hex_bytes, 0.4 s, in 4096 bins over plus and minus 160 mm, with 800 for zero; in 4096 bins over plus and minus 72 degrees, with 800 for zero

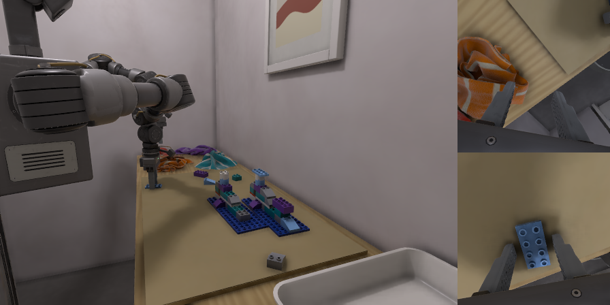R -312 334 979, 0 100 0, 11 0 -99, 49. L -354 194 1187, 0 100 0, -57 0 -82, 50. Base. Camera 361, 0 20 98, 100 1 0

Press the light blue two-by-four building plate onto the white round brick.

7FB803804800800800FFF8008008008008008008C6800800800
